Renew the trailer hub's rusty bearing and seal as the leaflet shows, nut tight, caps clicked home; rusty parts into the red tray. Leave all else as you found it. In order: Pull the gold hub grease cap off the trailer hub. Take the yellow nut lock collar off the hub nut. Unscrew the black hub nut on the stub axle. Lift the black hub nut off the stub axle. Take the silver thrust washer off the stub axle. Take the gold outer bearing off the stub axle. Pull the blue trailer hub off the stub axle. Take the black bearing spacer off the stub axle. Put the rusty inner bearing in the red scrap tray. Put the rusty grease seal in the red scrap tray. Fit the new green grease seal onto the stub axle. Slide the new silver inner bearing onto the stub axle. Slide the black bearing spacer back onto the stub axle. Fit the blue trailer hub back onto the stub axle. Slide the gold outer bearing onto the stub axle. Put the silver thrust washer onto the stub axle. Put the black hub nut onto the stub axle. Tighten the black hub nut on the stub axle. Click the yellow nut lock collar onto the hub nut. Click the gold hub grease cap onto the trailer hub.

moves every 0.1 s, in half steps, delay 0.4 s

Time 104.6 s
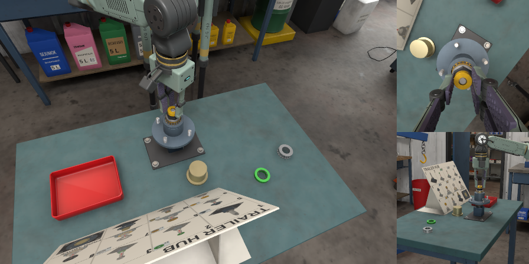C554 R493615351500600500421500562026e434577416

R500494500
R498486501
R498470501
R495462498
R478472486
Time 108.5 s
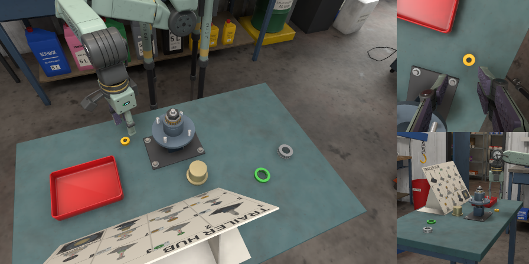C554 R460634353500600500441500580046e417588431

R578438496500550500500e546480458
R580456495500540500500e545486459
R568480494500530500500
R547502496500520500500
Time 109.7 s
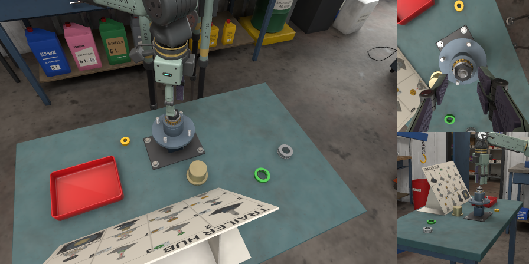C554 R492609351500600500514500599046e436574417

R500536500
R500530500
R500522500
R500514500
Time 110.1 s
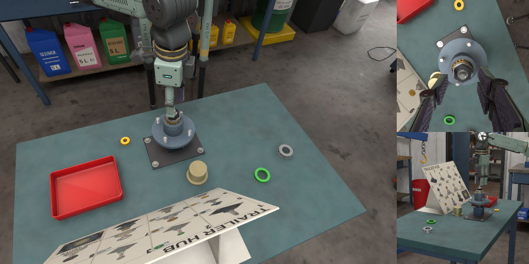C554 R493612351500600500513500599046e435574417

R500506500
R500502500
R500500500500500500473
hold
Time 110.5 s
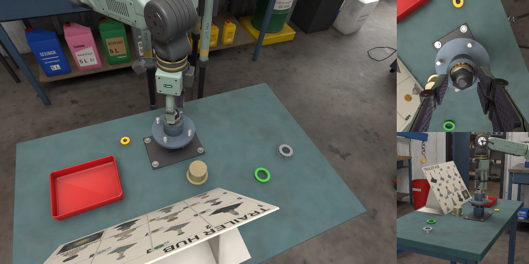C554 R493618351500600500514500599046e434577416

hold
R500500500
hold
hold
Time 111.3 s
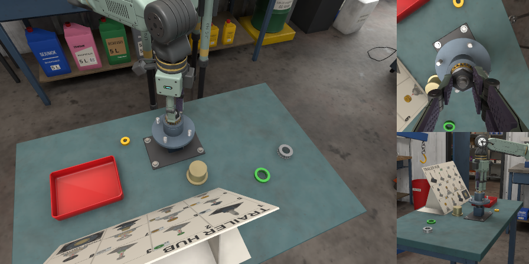C554 R493618351500600500514500599030e433577416

R500500500501452502500
R500500500501404502500
R500500500500382500500
R500500500500380500500e493544477
R500500500500382500500
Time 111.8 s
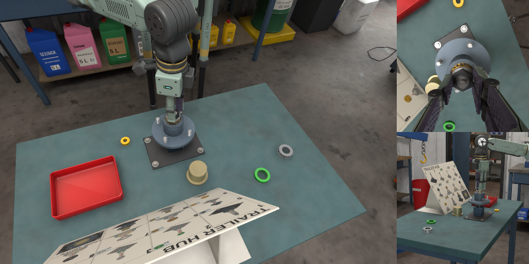C554 R493618351500600500514500599029e433577416

R500500500500382500500e499520489
R500500500500380500500e502506495
R500500500500382500500e500508496
R500500500500380500500e501502497
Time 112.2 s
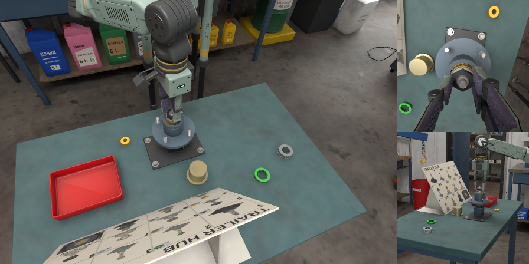C554 R493618351500600500442500581029e432584412

R500500500500378500500
R502500499500380500500e501494502
R502500499500380500500
R502500499500380500500e504488503
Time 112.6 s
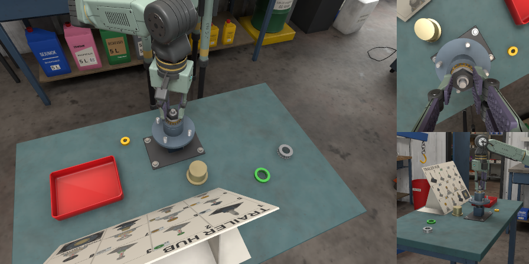C554 R492618351500600500402500521029e432588411

R502500499500380500500
R502500499500380500500e500494504
R502500499500380500500e502498499
R503500501500380500500e502490504
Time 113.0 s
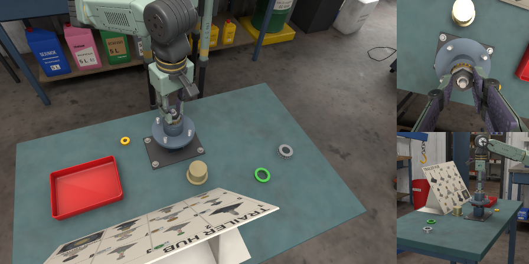C554 R492618351500600500427500431029e432588410

R503500501500380500500e500500500
R503500501500380500500e500500500
R501500502500380500500e500500500
R501500502500378500500e499506498
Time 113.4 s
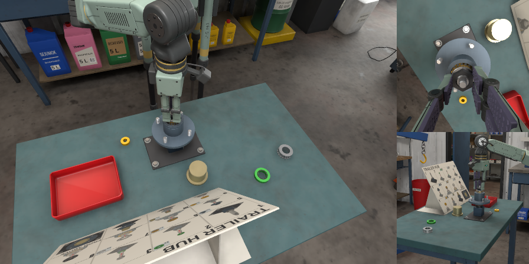C554 R492618351500600500504500400029e432588411

R501500502500382500500e502498499
R501500502500380500500
R501500502500388500512e499506498
R501500502500428500500
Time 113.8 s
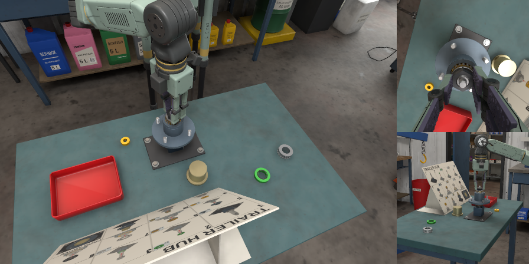C554 R492618351500600500579500438029e432587411

R501500502500472500500
R500500500
R499500498500508500500
R500500500500548500500
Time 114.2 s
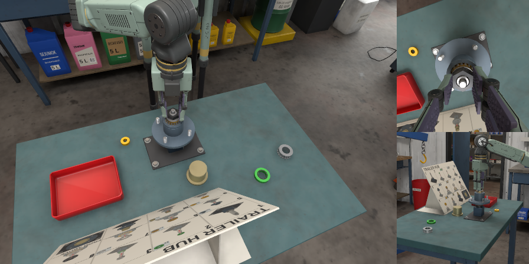C554 R493618351500600500599500517031e432589410

R500500500500592500500e500468518
R500500500500616500500
R498498501500622500500
R498500501500620500500
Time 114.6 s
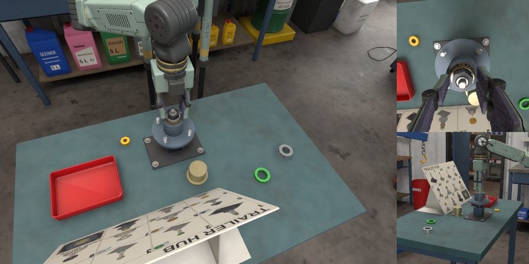C554 R493618351500600500596500528041e432589410

R500500500500622500500e502480513
R502500499500622500500e501490506
R500500500498622501500e498502501
R500500500498620501500e500496504
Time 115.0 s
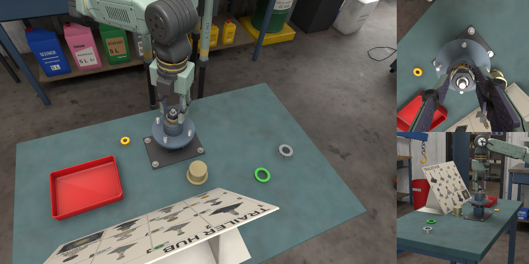C554 R493618351500600500590500456041e433582413

R500500500499618498500e498502501
R500498500499620498500e499502498
R499500498500620500500e499502498
R500500500500620500500e501498502
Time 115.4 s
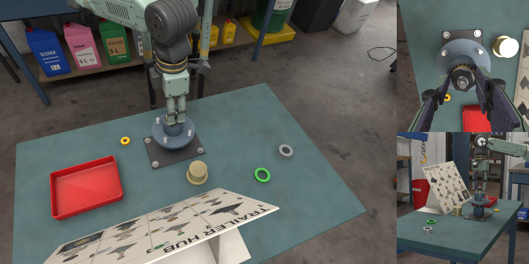C554 R493618351500600500522500402041e433579415

R500500500500620500500e501496502
R500500500500620500500e499504498
R500500500500620500500e500498500
R500500500500620500500e499504498
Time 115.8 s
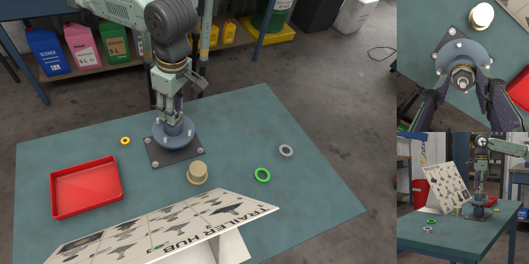C554 R493618351500600500449500414041e433579415

R500498500500620500500e502494504
R500500500500624500500e500502500
R500500500500622500500e500500500
R500502500500618500500e499504498
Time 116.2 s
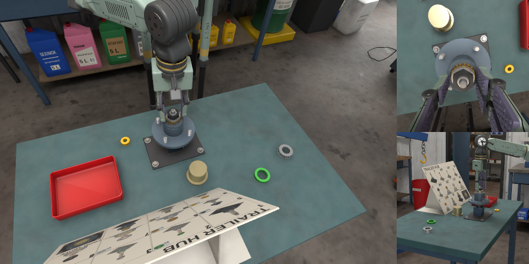C554 R493618351500600500401500484041e433579415

R500500500500620500500e499504498
R500500500500620500500e500500500
R500500500500612500477
R500500500500572500500
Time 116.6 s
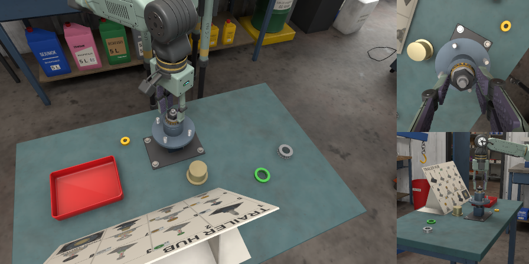C554 R493618351500600500432500573041e433579415

R500500500500530500500
hold
hold
hold
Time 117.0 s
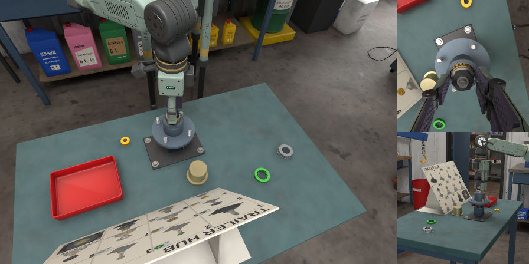C554 R493618351500600500509500600041e433577416

hold
hold
hold
hold
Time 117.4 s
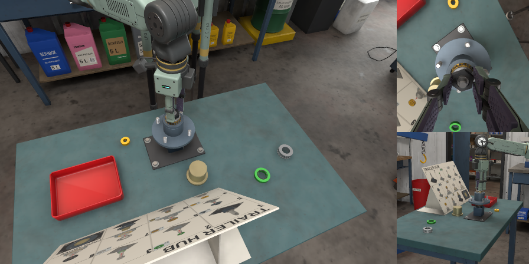C554 R493618351500600500523500597032e434576417

R500500500500450500500
R500500500500402500500
R500500500500380500500e491544477
R500500500500380500500
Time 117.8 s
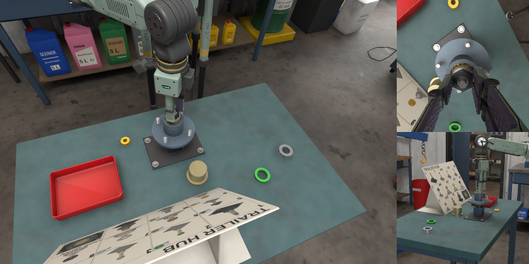C554 R493618351500600500523500597029e434576417

R500500500500380500500
R500500500500378500500
R500500500500378500500e499512494
R500500500500376500500
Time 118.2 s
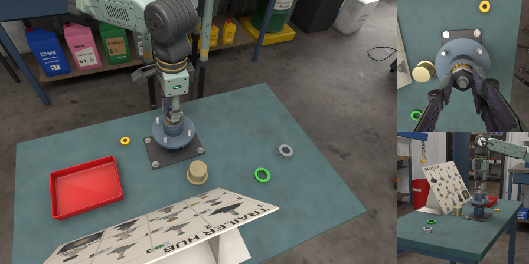C554 R493618351500600500459500591029e433582414

R500500500500376500500e501496502
R500500500500378500500
R500500500500382500500e500492504
R500500500500380500500
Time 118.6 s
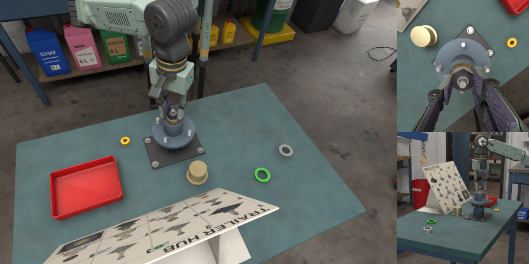C554 R492618351500600500407500537029e432587411

R500500500500378500500e501494502
R500500500500380500500e500500500
R500500500500380500500e501492502
R500500500500380500500e500500500
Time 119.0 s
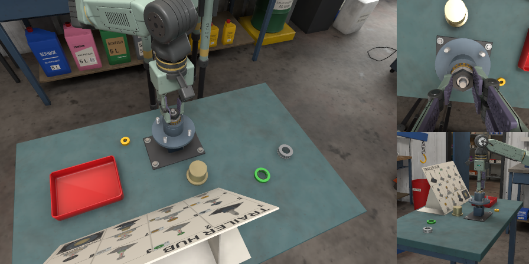C554 R492618351500600500418500443029e432588411

R500500500500376500500e500500500
R500500500500378500500e501504497
R501500502500378500500e500498500
R501500502500378500500e501496502
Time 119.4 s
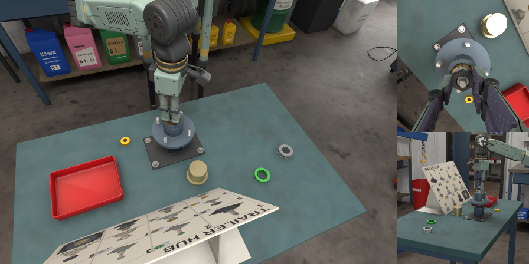C554 R492618351500600500491500400029e432587411

R501500502500378500500
R501500502500378500500e500500500
R501500502500376500500
R501500502500388500512e500492504
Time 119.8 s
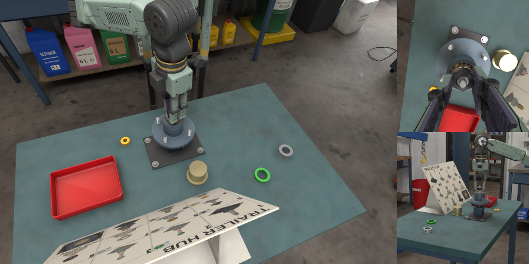C554 R492618351500600500570500429029e432587411

R501500502500426500500
R500500500500470500500e501488506
hold
R499500498500508500500
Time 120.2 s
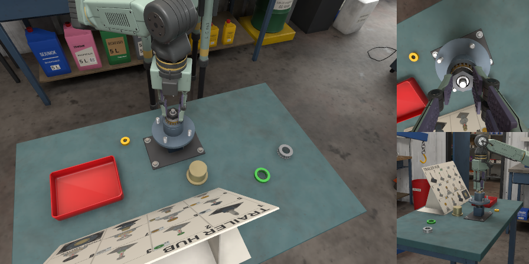C554 R492617351500600500600500507029e432588410

R500500500500550500500
R500500500500594500500
R500500500500616500500
R498498501500620500500e505458524
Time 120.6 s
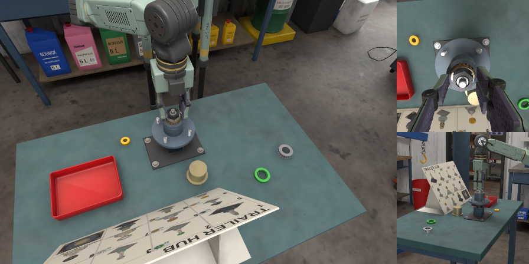C554 R493618351500600500596500530042e432586411

R500498500500622500500e502476514
R500498500500620500500e501490506
R500502500500620500500e497504499
R500500500500620500500e498500501
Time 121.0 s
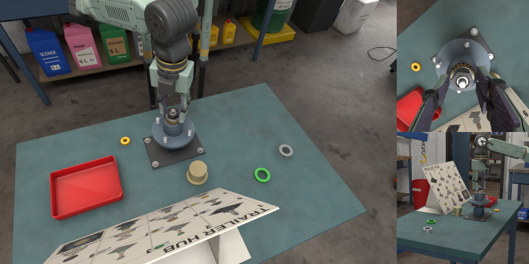C554 R493618351500600500594500465042e433582413

R500500500500620500500e500502500
R500500500500620500500e500496504
R500500500500622500500e499500503
R500500500500620500500e497504499
